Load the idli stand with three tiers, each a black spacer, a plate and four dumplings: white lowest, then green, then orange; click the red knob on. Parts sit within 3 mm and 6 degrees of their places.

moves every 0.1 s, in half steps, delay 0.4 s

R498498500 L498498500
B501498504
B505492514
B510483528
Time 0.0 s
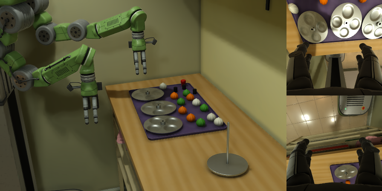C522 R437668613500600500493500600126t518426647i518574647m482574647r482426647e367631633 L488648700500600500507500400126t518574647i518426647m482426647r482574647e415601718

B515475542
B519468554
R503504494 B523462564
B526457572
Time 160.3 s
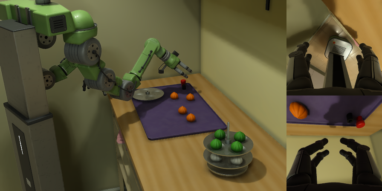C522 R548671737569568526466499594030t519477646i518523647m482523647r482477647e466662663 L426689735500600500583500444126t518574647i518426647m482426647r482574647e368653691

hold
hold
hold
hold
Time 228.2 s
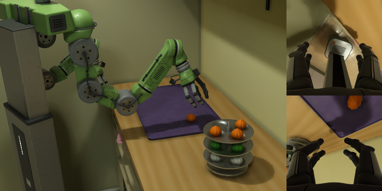C522 R552667630543588480542500591053t518465647i518534647m482534646r482466646e471664627 L426689735500600500583500444126t518574647i518426647m482426647r482574647e368654691

R495522506
hold
Re487472494
hold
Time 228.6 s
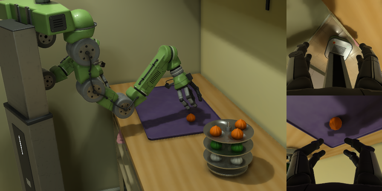C522 R548678646544587478544501590053t518465647i518534647m482534646r482466646e466670633 L426689735500600500583500444126t518574647i518426647m482426647r482574647e368654691

hold
Re487472494
R501498498
hold
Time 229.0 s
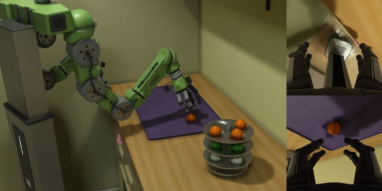C522 R547681647544587479544500590053t518465647i518534647m482534646r482466646e464672632 L426689735500600500583500444126t518574647i518426647m482426647r482574647e368654691

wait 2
R498514499
R498532499
R498546499
R498550499
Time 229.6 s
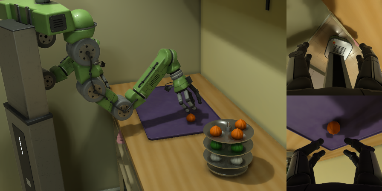C522 R548681647544587479544500590053t518465647i518534647m482534646r482466646e464671632 L426689735500600500583500444126t518574647i518426647m482426647r482574647e368654691

R498542499
R498530499
R498514499
hold
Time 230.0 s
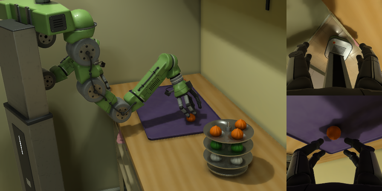C522 R548688647544587479544500590053t518465647i518534647m482534646r482466646e462674631 L426689735500600500583500444126t518574647i518426647m482426647r482574647e368654691

hold
Rt500503500i500497500m500498500r500502500
Rt500509500i500491500m500492500r500508500
Rt500503500i500498500m500499500r500501500
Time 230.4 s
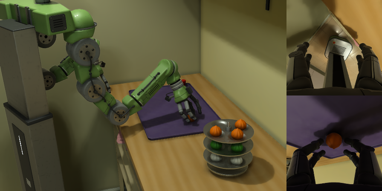C522 R548694647544587479544500590053t518465647i518534647m482534646r482466646e460676630 L426689735500600500583500444126t518574647i518426647m482426647r482574647e368654691

Rt500504499i500494499m500494499r500506499
Rt500503500i500498500m500498500r500502500
Rt500505500i500495500m500496500r500504500
Rt500499500i500500501m500496501r500503501
Rr500504501
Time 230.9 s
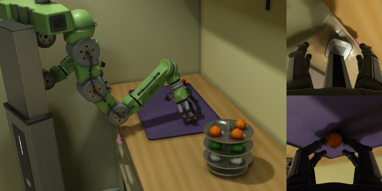C522 R548694647544587479544500590040t518472646i518528646m482528646r482472646e460676630 L426689735500600500583500444126t518574647i518426647m482426647r482574647e368654691

Rt500502499i500498499m500499500r500500501
Rt500506499i500493498m500497499r500504499
R498496499
R498482499m500497499
R499464497
R501440487i500494499
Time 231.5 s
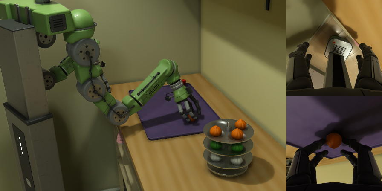C522 R548694647544587479544500590041t518471646i518528647m482525647r482475647e460676630 L426689735500600500583500444126t518574647i518426647m482426647r482574647e368654691

R504424473
R509422453500504500500
R512428437499508502500
R516432419500514500500
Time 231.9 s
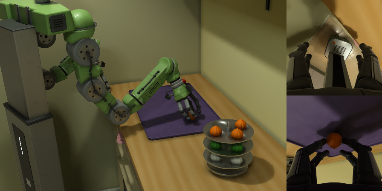C522 R548691647544587479543500590037t518474646i518527647m482522646r482478646e461675630 L426689735500600500583500444126t518574647i518426647m482426647r482574647e368654691

R517438406500518500500
R518446400500520500500
R517450398498522499500
R517452398498522499500
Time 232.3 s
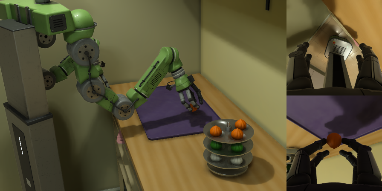C522 R550676638543588478546500589036t518474646i518526647m482522646r482478646e467669630 L426689735500600500583500444126t518574647i518426647m482426647r482574647e368654691

R518452396498522499500
R520454397500522500500t500505499i500494499m500499500r500501500
R518454396500520500500
R517452398498520499500
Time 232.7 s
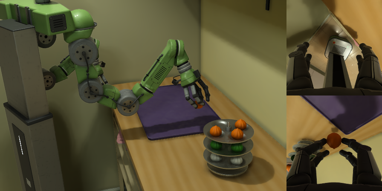C522 R554664618540588473557499582036t518474646i518526647m482522646r482478646e474662625 L426689735500600500583500444126t518574647i518426647m482426647r482574647e368654691

R518452396498522499500
R518456396498522499500
R517458398498520499500
R516468399498516499500
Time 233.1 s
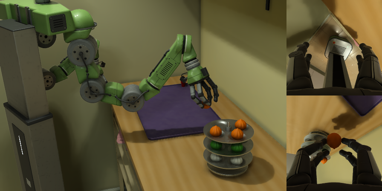C522 R558655597535588467569500572035t518475646i518526647m482522645r482478646e481654617 L426689735500600500583500444126t518574647i518426647m482426647r482574647e368654691

R515480407499514497500
R510502436
R504516467
R500516491
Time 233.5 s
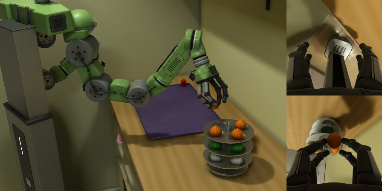C522 R562646575529588462579500561034t518475646i518526647m482521645r482479646e490646608 L426689734500600500583500444126t518574647i518426647m482426647r482574647e368654691

Re475476506
Re475470506
Re477468507
Re477468507
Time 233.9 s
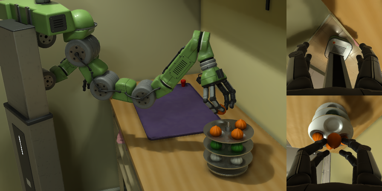C522 R565646561527588460583500556034t518475646i518525647m482521645r482479646e494645600 L426689734500600500583500444126t518574647i518426647m482426647r482574647e368654691

Re477468507
Re475466506
Re475466506
hold
hold
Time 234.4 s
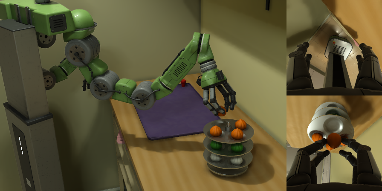C522 R565647560528587460583500556034t518475646i518525647m482521645r482479646e494646600 L426689734500600500583500444126t518574647i518426647m482426647r482574647e368654691

R495510502
R492524503
R492538503e486524507
R495540502e484522506
R497534501
R497522501500500500500t500503500i500496499
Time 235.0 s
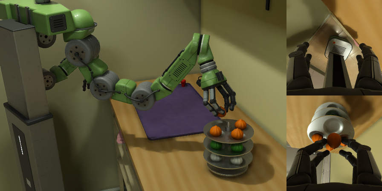C522 R564649561528587460583500556034t518475646i518525647m482521645r482479646e493646601 L426689734500600500583500444126t518574647i518426647m482426647r482574647e368654691

Rt500501500i500499500
Rt500499500i500501500m500501500r500499500
Rt500499500m500502500r500498500
Rt500498500i500502500m500503500r500497500
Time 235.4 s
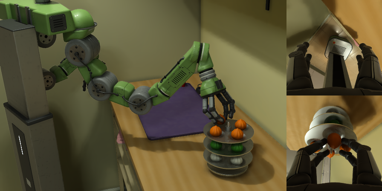C522 R564656561528587460583500556034t518475646i518525647m482521645r482479646e490651602 L426689734500600500583500444126t518574647i518426647m482426647r482574647e368654691

Rt500497500i500503500m500503500r500497500
Rt500494500i500505500m500507501r500492501
Rm500507501
Rm500506501
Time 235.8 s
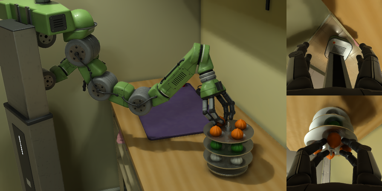C522 R564657561527587460583500556036t518474647i518527647m482522645r482478646e490652602 L426689734500600500583500444126t518574647i518426647m482426647r482574647e368654691

Rm500504500r500497500
hold
hold
Rr500499500
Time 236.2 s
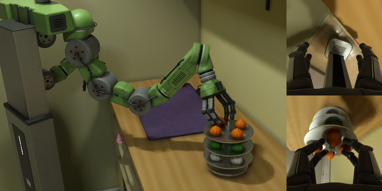C522 R564657561527587460583500556046t518468647i518531647m482529646r482471647e490652602 L426689734500600500583500444126t518574647i518426647m482426647r482574647e368654691

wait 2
R496482500
R496464503
R495446520
R493440543500498500500t500503500i500497500m500498500r500503500
R492452574501490498500i500496499m500497500r500504500
R491472595501482498500t500504499i500494499m500495499r500506499
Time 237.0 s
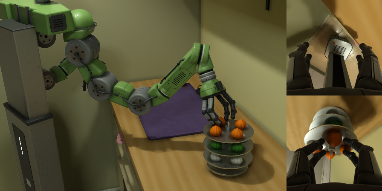C522 R564656561527587460583500556047t518468647i518531647m482532646r482468647e490651602 L426689734500600500583500444126t518574647i518426647m482426647r482574647e368654691

R489494608504476497500t500501500i500499500m500500501r500501500
R490504612504474497500t500504499i500495499m500496499r500505499
R490510612502474496500t500500501i500501501m500500501r500499501
R490512612502472496500i500501500
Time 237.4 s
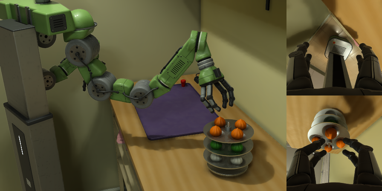C522 R563646569529587461581499558043t518470647i518530647m482531646r482470647e491645605 L426689734500600500583500444126t518574647i518426647m482426647r482574647e368654691

R490514612502472496500
R489514609502472496500r500499500
R488514611502472496500
R490512612504472497500
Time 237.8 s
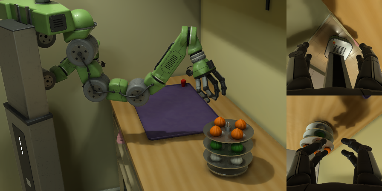C522 R562646592537587467570497572036t518473646i518526646m482527646r482474646e486648615 L426689735500600500583500444126t518574647i518426647m482426647r482574647e368654691

R490512612502472496500
R490512610503474495500
R489514609503472495500
R489512609503472495500
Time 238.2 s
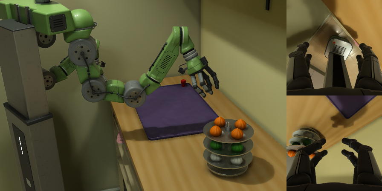C522 R560649615546586476554495584040t518471647i518528646m482528647r482472647e481653623 L426689735500600500583500444126t518574647i518426647m482426647r482574647e368654691

R489512609500472496500
R490512612500474496500
R490512610501472494500
R489512609501472494500
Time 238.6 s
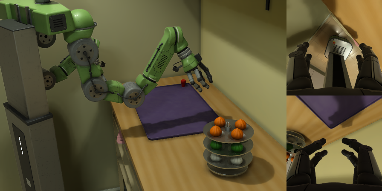C522 R559652639552584486536493593040t518471647i518528646m482528647r482472647e478657631 L426689735500600500583500444126t518574647i518426647m482426647r482574647e368654691

R489512609501472494500
R488512611501472494500
R488512611501472494500
R489512609501474494500
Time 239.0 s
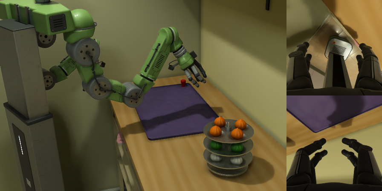C522 R557655662556582496518492598040t518471647i518528646m482528647r482472647e477660640 L426689735500600500583500444126t518574647i518426647m482426647r482574647e368654691

R489512608501474494500
R489512609501472494500
R489512609499472493500
R489512609499472493500
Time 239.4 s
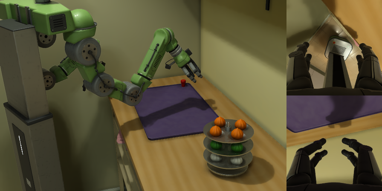C522 R555658685559580507498492600040t518472647i518528646m482528647r482472647e475662648 L426689735500600500583500444126t518574647i518426647m482426647r482574647e368654691

R489512608499472493500
R489512608499472493500
R489514608499472493500
R487516609499472493500
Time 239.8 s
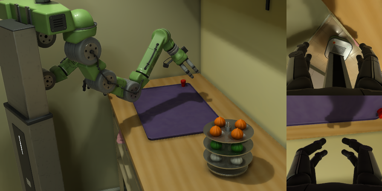C522 R553660709560578518479494598040t518472647i518528646m482528647r482472647e473660656 L426689735500600500583500444126t518574647i518426647m482426647r482574647e368654691

R488518607499472493500
R489524603499474493500
R493532596501482494500
R493540581502490496500
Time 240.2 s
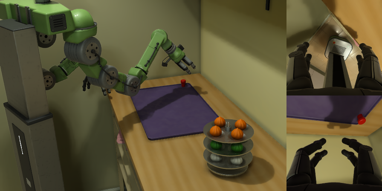C522 R551663732559576528461497592040t518472647i518528646m482528647r482472647e472656664 L426689735500600500583500444126t518574647i518426647m482426647r482574647e368654691

R496540551501494498500
R498534523
R501520503
R502508496
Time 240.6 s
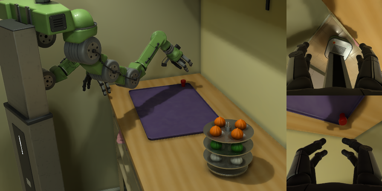C522 R549669754557574537446500584040t518472647i518528646m482528647r482472647e472650672 L426689735500600500583500444126t518574647i518426647m482426647r482574647e368654691

hold
hold
hold
hold
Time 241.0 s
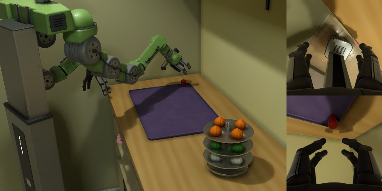C522 R548676762556573538444500583040t518472647i518528646m482528647r482472647e472648675 L425689735500600500583500444126t518574647i518426647m482426647r482574647e368654691

R500498496
R503498495
hold
hold
hold
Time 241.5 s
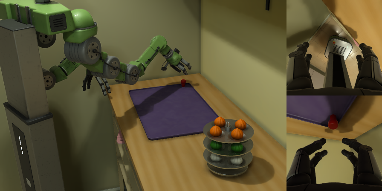C522 R549676762556573538444500583040t518472647i518528646m482528647r482472647e472648675 L425689735500600500583500444126t518574647i518426647m482426647r482574647e368654691

R499514497
R499530497
R497546496
R499550497
R499544497
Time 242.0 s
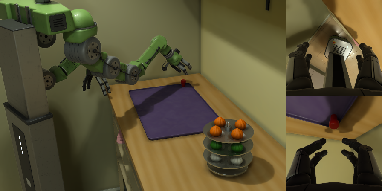C522 R549676761556573538444500583040t518472647i518528646m482528647r482472647e472648675 L426689735500600500583500444126t518574647i518426647m482426647r482574647e368654691

R499528497
R499512497
hold
hold
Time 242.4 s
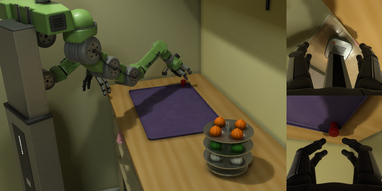C522 R549684761556573538444500583040t518472647i518528646m482528647r482472647e471650674 L425689735500600500583500444126t518574647i518426647m482426647r482574647e368654691

hold
Rt500507500i500495501m500494500r500506500
Rt500512500i500489501m500488500r500512500
Rt500504499i500496499m500495499r500504499
Rt500507497i500490497m500489497r500510497
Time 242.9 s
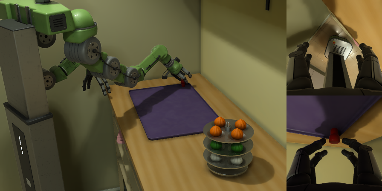C522 R549688761556573538444500583040t518472647i518528646m482528647r482472647e471651673 L425689735500600500583500444126t518574647i518426647m482426647r482574647e368654691

Rt500502500i500498500m500496500r500503500
Rt500504499i500495499m500496499r500504499
Rt500507498i500490497m500494498r500507498
Rt500511496i500483494m500488495r500512495
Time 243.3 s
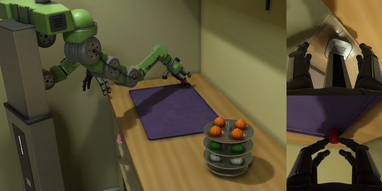C522 R549688761556573538444500583026t518479647i518522647m482520646r482480646e471650673 L426689735500600500583500444126t518574647i518426647m482426647r482574647e368654691

R499490497
R499474497r500507498
R500452491t500511497
R500434476r500502500
